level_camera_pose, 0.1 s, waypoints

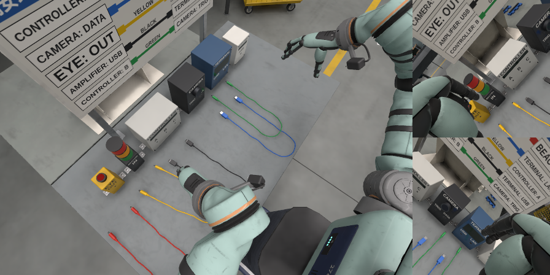R 268 428 395, 0 100 0, -76 0 65, 81, tips 13 -10 103, 17 89 104, 3 85 105. L -17 481 79, 0 100 0, 76 0 -65, 61, tips 13 11 103, 13 -89 104, 5 -36 63. Base. Camera 821, 2 92 38, 100 -2 0
R567607349500600500424500565081t500500500i500500500m500500500 L496620270500600500576500435061t500500500i500500500m500500500 B500500500

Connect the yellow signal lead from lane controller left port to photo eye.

R567607349500600500424500565061i496500500m502451461 Li501500500
